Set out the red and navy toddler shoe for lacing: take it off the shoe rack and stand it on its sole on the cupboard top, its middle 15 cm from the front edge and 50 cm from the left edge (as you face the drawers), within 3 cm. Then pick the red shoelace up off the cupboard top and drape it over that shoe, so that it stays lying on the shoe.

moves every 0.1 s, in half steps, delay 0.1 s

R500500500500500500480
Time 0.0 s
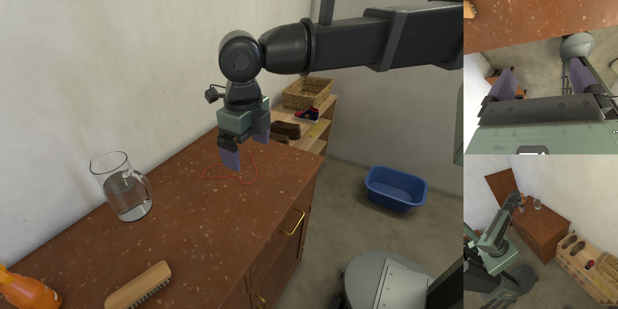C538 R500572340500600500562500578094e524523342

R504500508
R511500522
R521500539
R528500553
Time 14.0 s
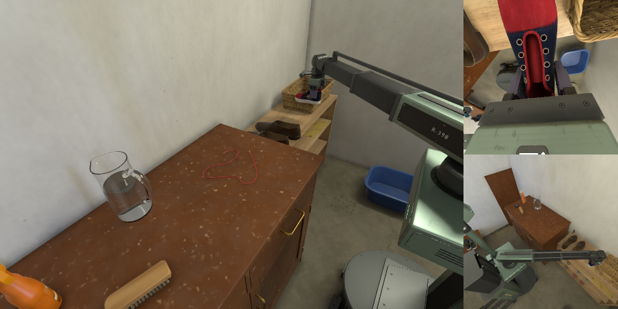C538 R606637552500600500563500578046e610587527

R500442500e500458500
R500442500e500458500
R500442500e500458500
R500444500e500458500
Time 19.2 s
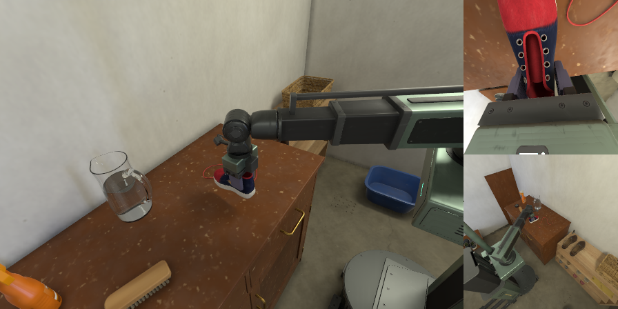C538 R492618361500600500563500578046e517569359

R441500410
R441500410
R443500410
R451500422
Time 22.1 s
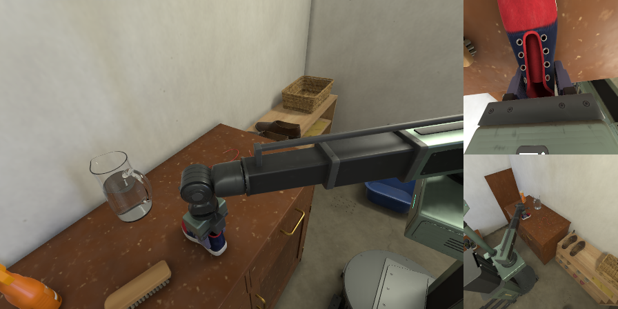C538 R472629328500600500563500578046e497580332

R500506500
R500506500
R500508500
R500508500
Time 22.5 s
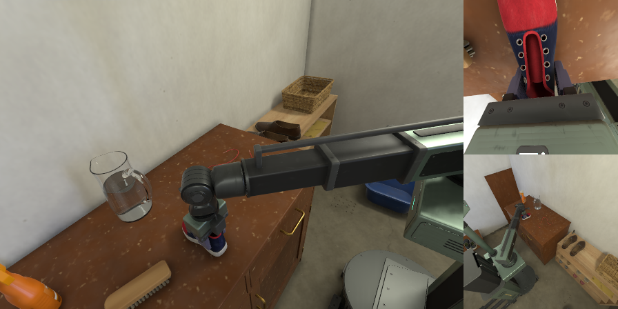C538 R472630328500600500563500578046e497582332

R500510500
R500510500
R500500500e500500500
hold
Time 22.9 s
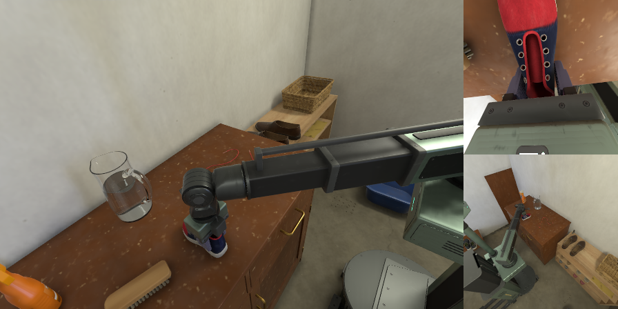C538 R472632329499600500563500578046e497583332

hold
hold
hold
R500500500500500498522
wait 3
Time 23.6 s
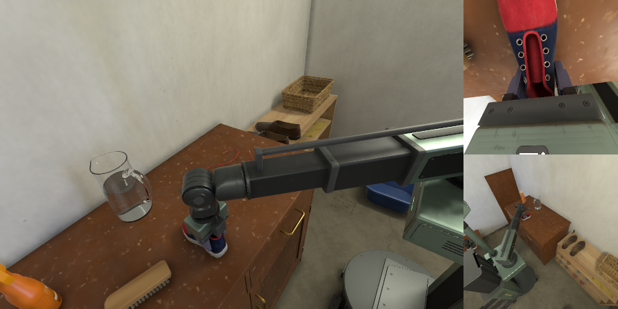C538 R472631328500600500563500578046e497583332

hold
hold
hold
hold
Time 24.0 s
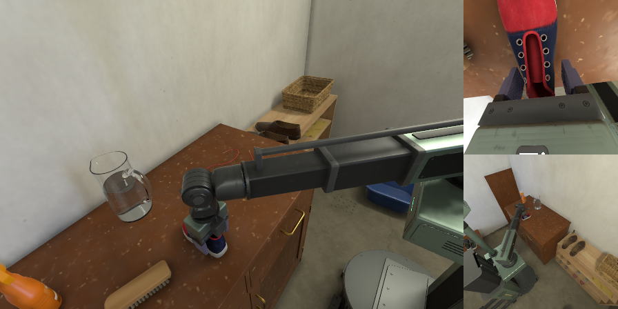C538 R472631329500600500563500578068e497583332

R500498500
R500488500e500488502
R500472500e500472502
R500456500e500462500
R500446500e500456500
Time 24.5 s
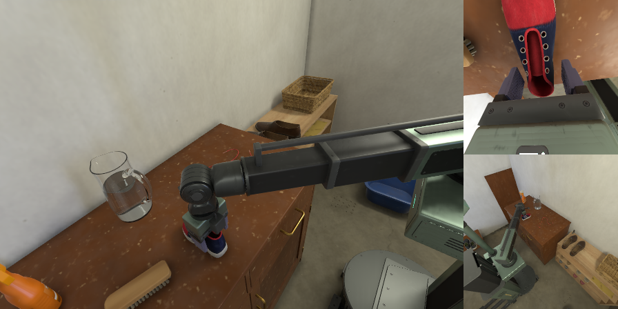C538 R472626329500600500563500578068e497577332

R500444500e500456500
R500446500e500458500
R500454500e500458500
R500472500e500472500
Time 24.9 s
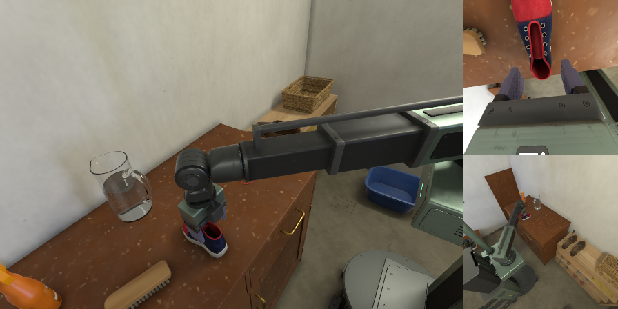C538 R472616329500600500563500578068e497567332

hold
hold
R500500514500496500476
R499500532500492500500
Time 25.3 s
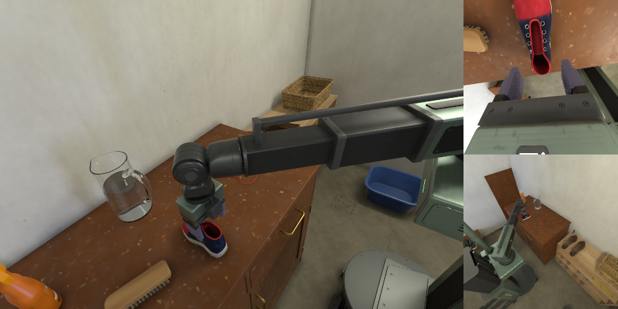C538 R472615330500600500562500579068e497566333

R498500550498486500500
R496500564500480500500
R495500584500476500500
R495500596500474500500
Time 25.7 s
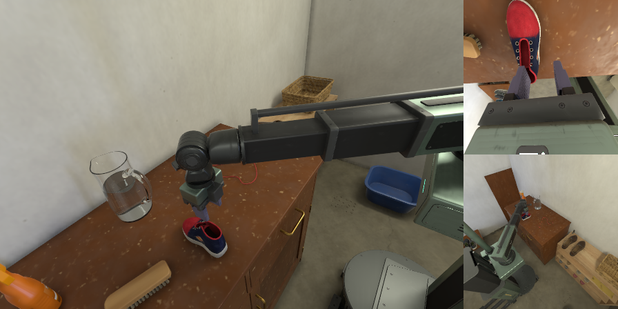C538 R472615344500600499550500587044e496566345

R496500602500472500500
R494500602500472500500
R494500602502472500500
R494500604502472500500
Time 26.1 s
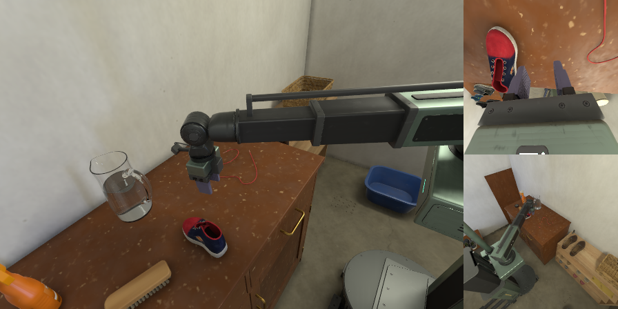C538 R470615367500600499530501595044e495566365

R496500604500472500500
R495500600500472498500
R495500588502476498500
R498500572502480500500
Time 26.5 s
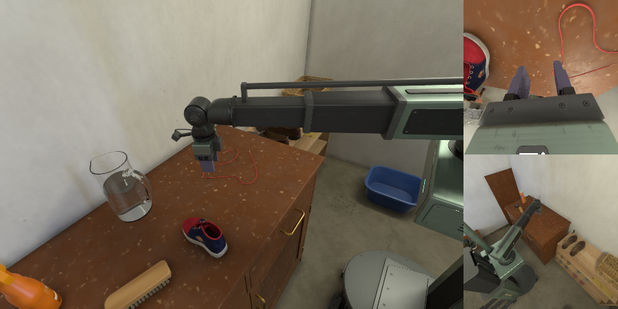C538 R469615388501600499510501600044e493566383

R498500554502484500500
R497500538500490500500
R499500520500496500500
hold
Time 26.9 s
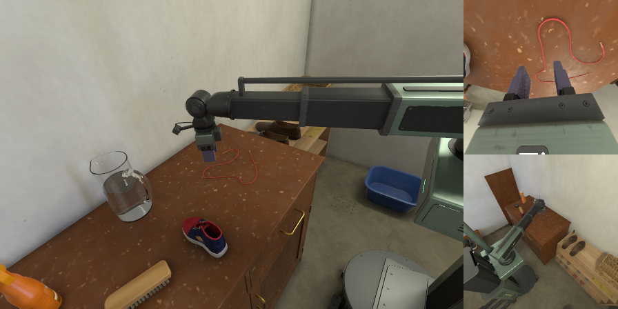C538 R469615397501600499501501600044e492566391

hold
hold
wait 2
R500504500
R500514500e500514500
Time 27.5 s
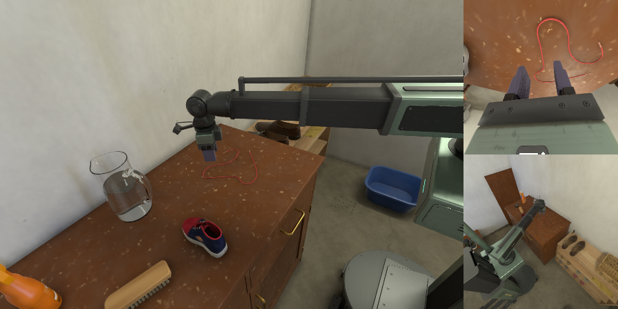C538 R469615397501600500501500600044e492566391

R498530500e500530500
R498546500e500540500
R500556500e500544498
R500558500e502544498
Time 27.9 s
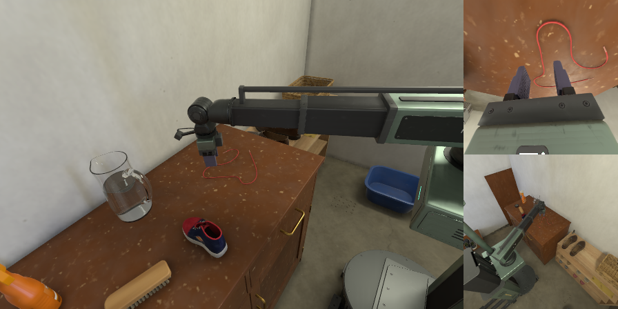C538 R469623397501600500501500600044e492575391

R500558500e502542500
R500556500e502542500
R500556500e502542498
R500548500e500542498
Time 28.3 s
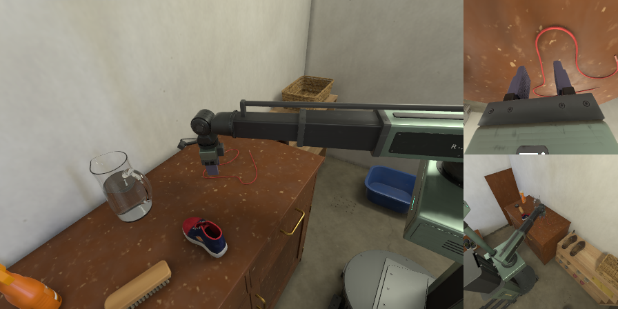C538 R469633397501600500501500600044e492585391

R500534500e500534498
hold
hold
hold
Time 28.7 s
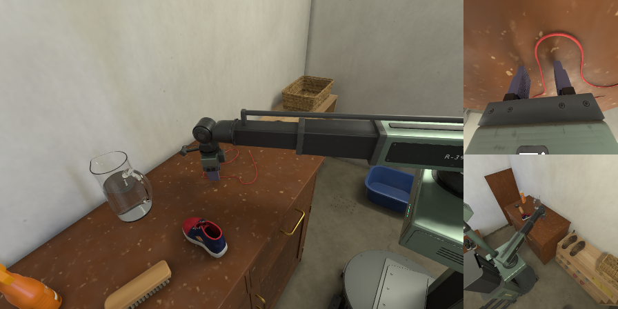C538 R469638397501600500501500600044e492589391

hold
hold
R500506500
R500516500e502516500
R500520500e502520500
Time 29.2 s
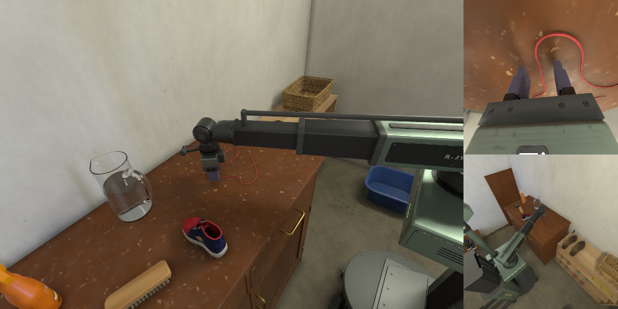C538 R469639397501600500501500600044e492590391

R500514500e502514498
hold
hold
R500498500500498500460
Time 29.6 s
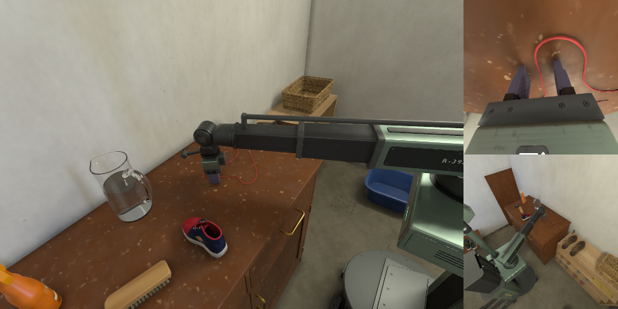C538 R469641397501600500501500600044e492592391

R500498500500498500460
R500500500500500500460
hold
R500500500500500500467
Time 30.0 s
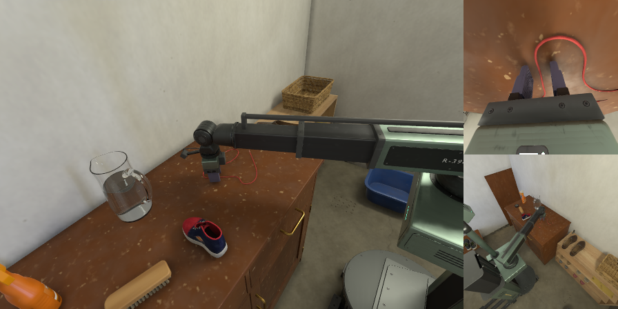C538 R469641397501600500501500600018e492592391

hold
hold
hold
hold
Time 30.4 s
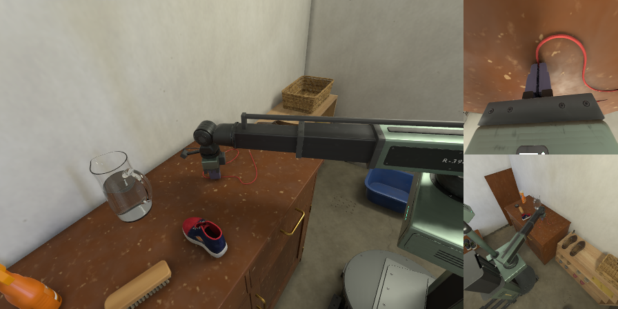C538 R469641397501600500501500600001e492592391

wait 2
R500496500
R500488500e500488500
R500480500e500480500
R500472500e500472500
R500466500e502466500
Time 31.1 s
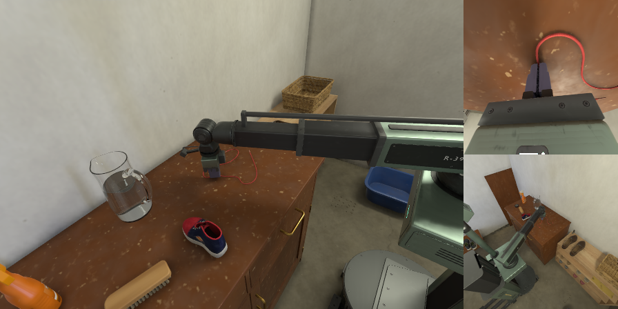C538 R469638397501600500501500600001e492588391

R500460500e502462498
R500454500e500458498
R500448500e502456498
R500444500e502456500
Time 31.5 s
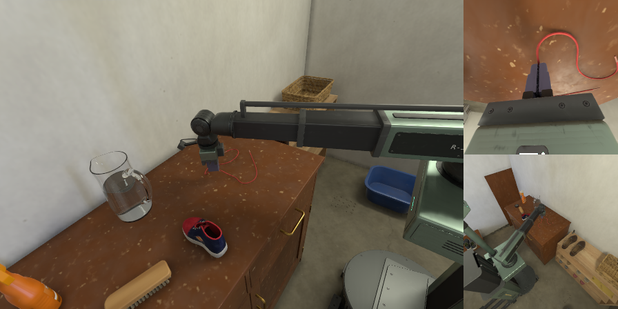C538 R469629397501600500501500600001e492579391

R500444500e502458500
R500442500e502458500
R500444500e502458498
R500442500e502458498
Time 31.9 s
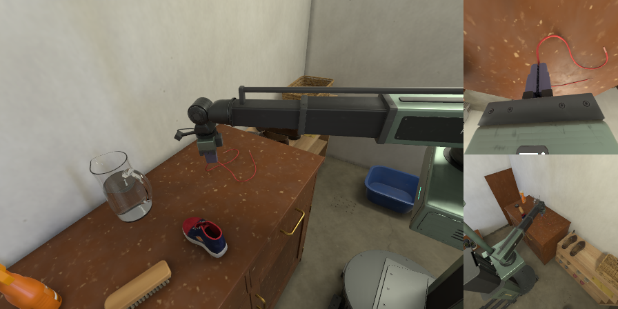C538 R469619397501600500501500600001e492569391

R500442500e502458498
R500444500e502458500
R500444500e502458500
R500442500e502458500
